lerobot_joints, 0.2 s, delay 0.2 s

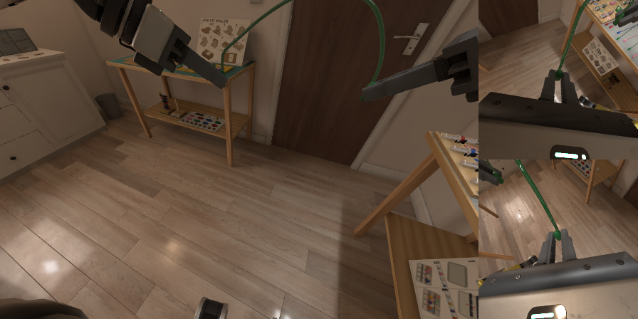R joints 140 63 -113 123 -62 48 2, 414 -122 280, 44 63 -64, 82 -57 0, 12. L joints 124 65 -95 122 -68 55 6, 415 124 280, 44 -63 -65, -82 -58 0, 12. Torso joints 301. Base. Head 13 43. Camera 121 18 379, 71 16 -68, 22 -98 0
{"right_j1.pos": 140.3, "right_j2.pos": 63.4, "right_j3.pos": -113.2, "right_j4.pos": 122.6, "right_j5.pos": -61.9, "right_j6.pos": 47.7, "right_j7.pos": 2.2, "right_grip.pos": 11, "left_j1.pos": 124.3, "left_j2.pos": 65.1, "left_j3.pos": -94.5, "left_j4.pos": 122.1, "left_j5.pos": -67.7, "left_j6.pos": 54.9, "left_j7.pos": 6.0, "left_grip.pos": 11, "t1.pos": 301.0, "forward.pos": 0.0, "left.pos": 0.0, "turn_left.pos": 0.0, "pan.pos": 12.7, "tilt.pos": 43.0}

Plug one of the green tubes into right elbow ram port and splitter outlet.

{"right_j1.pos": 140.4, "right_j2.pos": 63.5, "right_j3.pos": -113.1, "right_j4.pos": 122.7, "right_j5.pos": -61.9, "right_j6.pos": 47.7, "right_j7.pos": 2.3, "right_grip.pos": 0, "left_j1.pos": 124.4, "left_j2.pos": 65.2, "left_j3.pos": -94.5, "left_j4.pos": 122.2, "left_j5.pos": -67.7, "left_j6.pos": 54.9, "left_j7.pos": 6.1, "left_grip.pos": 0, "t1.pos": 301.1, "forward.pos": 111.7, "left.pos": 0.0, "turn_left.pos": 0.1, "pan.pos": 12.7, "tilt.pos": 43.0}
